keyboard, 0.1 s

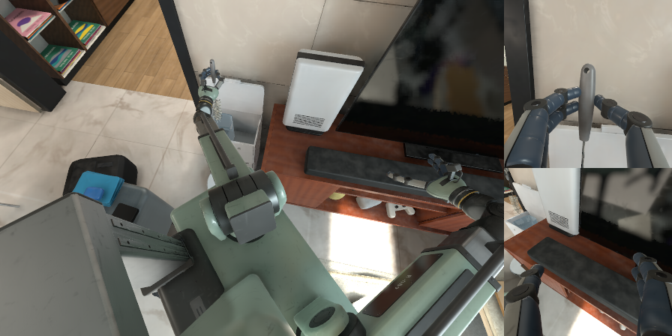R 540 615 290, -18 56 81, 93 -16 32, 126, tips 0 -75 146, 12 74 147, -12 74 147. L -173 674 798, 13 -13 98, 99 0 -14, 18, tips 0 16 145, 12 -18 146, -12 -19 145. Camera 1466, 1 91 42, 100 -1 0

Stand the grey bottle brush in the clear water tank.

R> f12 L> f12 x15
